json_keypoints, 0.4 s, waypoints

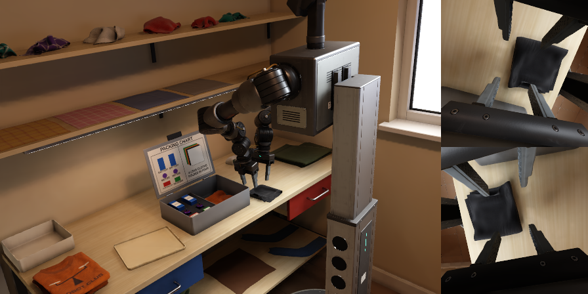R 411 -141 843, -3 22 -97, 100 -2 -4, 57. L 414 -50 845, -4 -19 -98, -100 2 4, 57. Base. Camera -682 1386 1746, 62 -70 -36, -77 -64 -7
{"right": {"points": [415.3, -168.3, 960.0, 372.8, -140.7, 844.6, 449.6, -141.9, 841.6]}, "left": {"points": [419.0, -27.3, 962.4, 375.4, -49.2, 846.3, 452.2, -50.8, 843.1]}, "base": [0.0, 0.0, 0.000]}

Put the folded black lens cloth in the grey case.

{"right": {"points": [415.5, -164.4, 915.7, 373.2, -137.2, 800.2, 450.0, -137.7, 797.5]}, "left": {"points": [417.1, -28.6, 916.1, 374.5, -51.2, 799.7, 451.4, -51.9, 797.1]}, "base": [0.0, 0.0, 0.001]}
